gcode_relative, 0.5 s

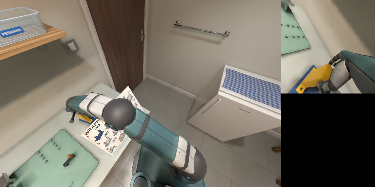R 207 702 159, 12 -2 -99, 5 100 -1, 37, tips 16 11 124, 15 81 125, 7 45 63. Base. Camera 12 189 803, 59 13 -80, 21 -98 0

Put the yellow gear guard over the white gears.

G91 G1 X0.7 Y-1.9 Z-1.0 A0.4 B0.3 C-0.6 S21.7
